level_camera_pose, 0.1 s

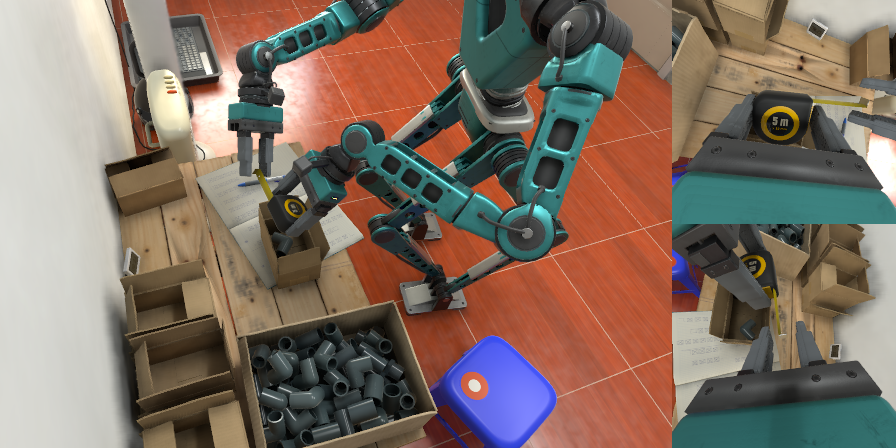R -96 701 625, 3 67 -74, -76 -46 -45, 34. L -30 724 546, -60 78 -17, -39 -9 91, 77. Camera 918, 7 81 58, 100 -9 0
R476675406503567426424454455034 L493681386440578483461491591077

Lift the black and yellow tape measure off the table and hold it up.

R476676404504567426424454455034 L493681386440578482460491591073
